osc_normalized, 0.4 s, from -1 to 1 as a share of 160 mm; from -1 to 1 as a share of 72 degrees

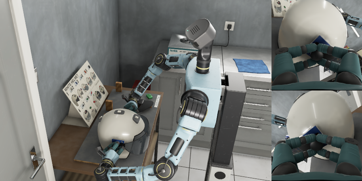R 448 -108 140, -1 100 0, 79 1 -61, 0, tips 19 -8 108, 19 6 108, -19 7 108, -19 -7 108. L 448 150 140, 0 -100 -1, -73 -1 68, 0, tips 19 7 107, 19 -7 108, -19 -7 107, -19 8 108. Base. Camera 99 1280 1189, 18 -84 -52, -98 -21 1

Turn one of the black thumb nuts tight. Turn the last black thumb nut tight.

[-0.002, 0.003, 0.000, 0.000, 0.000, 0.000, 0.66, 0.000, -0.042, 0.007, 0.000, 0.054, 0.007, 0.000, 0.050, 0.007, 0.000, -0.050, 0.007, 0.000, 0.000, 0.000, 0.000, 0.000, 0.000, 0.66, 0.000, 0.042, 0.011, 0.000, -0.051, 0.011, 0.000, -0.050, 0.011, 0.000, 0.049, 0.011, 0.000, 0.000, 0.000]
